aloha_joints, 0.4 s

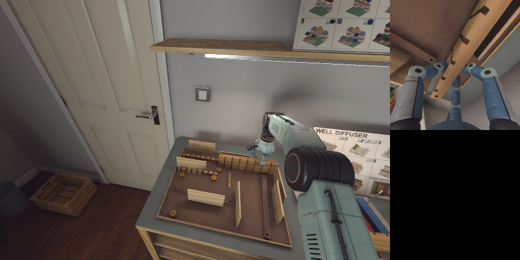R joints -2 59 45 0 70 2, 679 24 947, 0 0 -100, 100 0 0, 22, tips 0 -24 147, 12 10 144, -13 11 144. Torso joints 307. Base. Camera 55 229 1573, 78 18 -60, 22 -98 0
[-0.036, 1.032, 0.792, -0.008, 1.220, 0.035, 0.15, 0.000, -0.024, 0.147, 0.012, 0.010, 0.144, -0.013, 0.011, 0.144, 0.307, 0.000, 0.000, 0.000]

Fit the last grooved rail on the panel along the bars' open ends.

[-0.049, 0.984, 0.885, -0.009, 1.175, 0.057, 0.05, 0.000, -0.008, 0.140, 0.010, -0.001, 0.141, -0.010, -0.002, 0.140, 0.307, 0.000, 0.000, 0.000]
